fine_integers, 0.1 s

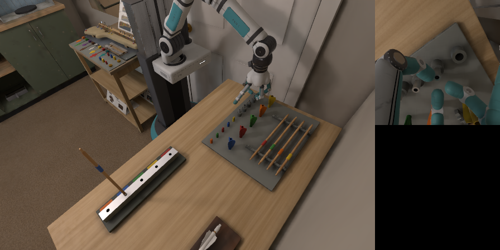R 587 99 54, 0 0 -100, 99 10 0, 22, tips 0 -19 133, 113 -36 129, 11 15 133, -11 16 132, -113 -36 129. Base. Camera 977 -563 718, -55 34 -76, 63 76 -11
58713,9922,5423,-21028,-23326,41,2170,0,-1889,13271,11260,-3631,12916,1089,1485,13258,-1126,1561,13223,-11289,-3650,12893,0,0,0

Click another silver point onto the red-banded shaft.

58707,9906,4020,-21032,-23330,27,2180,0,-1898,13272,11266,-3627,12910,1100,1490,13253,-1125,1572,13217,-11237,-3665,12943,-7,12,4
